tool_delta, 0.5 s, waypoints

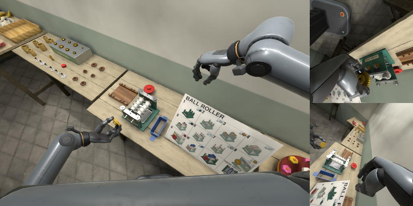R 182 356 350, 1 100 0, -68 1 73, 16, tips 17 31 124, 25 63 124, 6 62 125, -13 40 67. L -203 598 278, 64 -6 76, -38 -89 25, 42, tips 16 -15 124, 26 -73 125, 6 -73 125, -14 -43 56. Base. Head -3 56. Camera 1555, 0 83 56, 100 0 0

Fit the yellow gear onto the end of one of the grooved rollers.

R500500500500500500501t501500499i500500500m500500500r500500500 L541452510502511494485t502485498i500507498m500507498r500500500 B500500500 E500500
